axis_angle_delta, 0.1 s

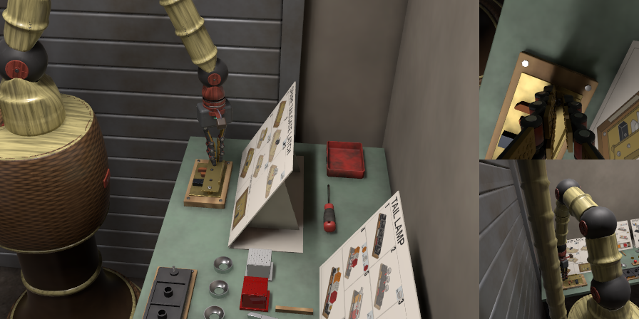R 511 86 62, 1 0 -100, 94 35 0, 8. Base. Camera 646 -1299 1078, -4 80 -59, 100 5 0

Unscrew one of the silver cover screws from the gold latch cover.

position: 0.0 0.1 0.0; rotation: 0.00 0.00 1.00 28.5; gripper: 1.6
base: 0.0 0.0 0.0
